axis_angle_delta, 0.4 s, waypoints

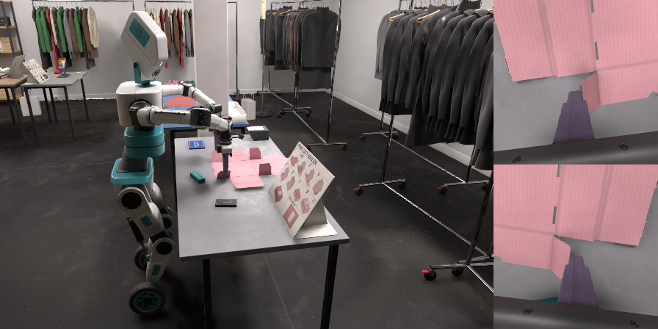R 441 -159 840, 0 6 -100, 1 -100 -6, 0. L 439 179 840, 0 -7 -100, 1 -100 7, 0. Base. Camera 193 -1927 1628, 19 90 -38, 98 -20 1

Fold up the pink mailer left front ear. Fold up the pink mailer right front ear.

right position: -0.1 6.6 -1.6; rotation: 1.00 0.04 -0.02 8.7; gripper: 0.0
left position: 0.0 -6.5 -1.6; rotation: -1.00 -0.04 0.00 8.5; gripper: 0.0
base: 0.0 0.0 0.0
